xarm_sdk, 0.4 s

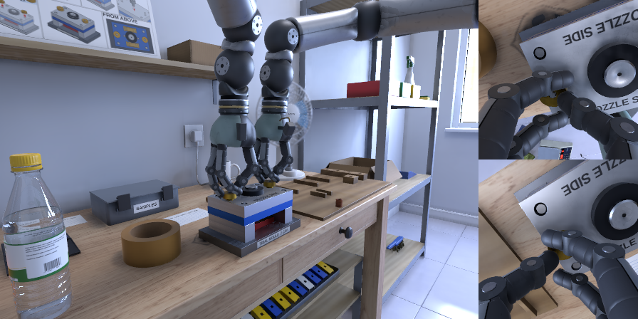R 516 -18 878, 4 5 -100, 42 90 6, 13, tips 0 -9 141, 23 -5 142, 0 22 149, -23 0 143. L 508 115 876, 3 3 -100, -42 -91 -4, 15, tips 0 8 141, 23 4 141, 0 -25 150, -23 4 141. Base. Camera 116 492 1017, 69 -70 -15, -71 -70 -2
right.set_servo_cartesian([515.5, -18.2, 877.8, 176.5, 0.9, 154.8])
right.set_gripper_position(89)
right.move_thumb(0.0, -8.6, 141.1)
right.move_index(23.0, -5.5, 142.2)
right.move_middle(0.0, 22.2, 148.7)
right.move_ring(-23.0, 0.4, 143.3)
left.set_servo_cartesian([508.4, 115.0, 875.8, -178.0, -0.7, -24.8])
left.set_gripper_position(103)
left.move_thumb(0.0, 8.3, 140.8)
left.move_index(23.0, 4.3, 141.2)
left.move_middle(0.0, -24.7, 149.5)
left.move_ring(-23.0, 4.4, 141.1)
base.move(0.0, 0.0, 0.0)

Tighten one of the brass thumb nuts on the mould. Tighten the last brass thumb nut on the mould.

right.set_servo_cartesian([512.8, -17.1, 874.9, 176.6, 0.2, 149.8])
right.set_gripper_position(0)
right.move_thumb(0.0, -2.7, 139.1)
right.move_index(23.0, -4.2, 142.9)
right.move_middle(0.0, 4.1, 143.1)
right.move_ring(-23.0, 0.5, 143.2)
left.set_servo_cartesian([508.1, 116.2, 873.8, -177.9, -0.7, -30.3])
left.set_gripper_position(4)
left.move_thumb(0.0, -2.3, 136.0)
left.move_index(23.0, 3.7, 142.0)
left.move_middle(0.0, -0.4, 141.7)
left.move_ring(-23.0, 2.8, 142.2)
base.move(-0.1, -0.1, 0.0)
